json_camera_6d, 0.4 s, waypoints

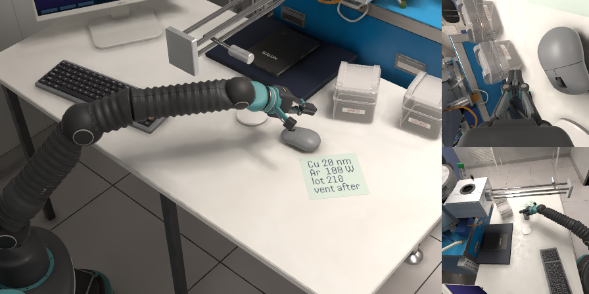R 234 -100 1772, 82 14 56, -44 78 45, 0. Camera 1218, -4 -73 -68
{"arm": {"position": [0.234, -0.100, 1.772], "rotation": [0.374, 0.617, -0.692, -0.441, 0.775, 0.452], "gripper": 0.000}}

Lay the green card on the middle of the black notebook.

{"arm": {"position": [0.282, 0.001, 1.686], "rotation": [0.209, 0.654, -0.727, -0.492, 0.713, 0.500], "gripper": 0.000}}
